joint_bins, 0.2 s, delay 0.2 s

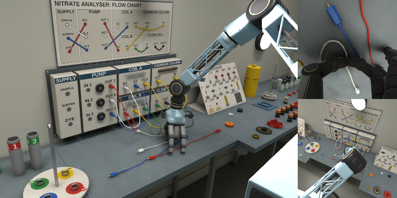R joints 41 59 37 102 -41 35 -135, 700 -118 12, 0 16 -99, -88 47 8, 0, tips 0 -11 159, 30 99 174, 0 7 162, -30 95 176. Torso joints 521. Base. Camera 13 701 652, 67 -65 -37, -69 -73 3

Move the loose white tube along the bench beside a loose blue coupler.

128 128 128 128 128 128 127 0 128 128 128 128 129 127 128 128 128 128 128 128 128 128 128 128
